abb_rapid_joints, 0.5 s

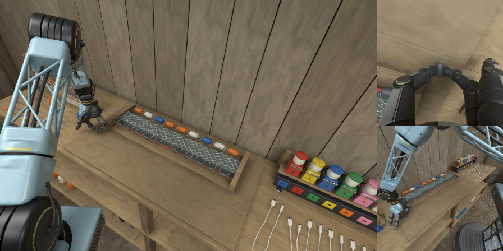R joints -5 57 13 86 -20 40 -49, 792 166 49, -1 -3 -100, 22 98 -3, 13, tips 0 -20 175, 30 107 171, 0 16 177, -30 111 168. Torso joints 603. Base. Camera -111 -324 878, 76 -4 -65, 1 -100 7
MoveAbsJ [-4.6,57.1,13.4,86.2,-20.5,40.1,-49.4], vmax, fine, tool0;
g_MoveTo 12.9;
Set_thumb [0.0,-19.8,174.9];
Set_index [30.3,107.5,170.6];
Set_middle [0.0,16.4,176.8];
Set_ring [-30.3,110.8,168.0];
Set_torso [602.8];
Set_base [0.0,0.0,0.0];

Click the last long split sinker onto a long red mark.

MoveAbsJ [5.9,48.7,18.8,95.6,-25.4,39.8,-65.3], vmax, fine, tool0;
g_MoveTo 0.4;
Set_thumb [0.0,-12.1,172.0];
Set_index [30.3,107.8,170.0];
Set_middle [0.0,5.0,172.8];
Set_ring [-30.3,98.6,174.4];
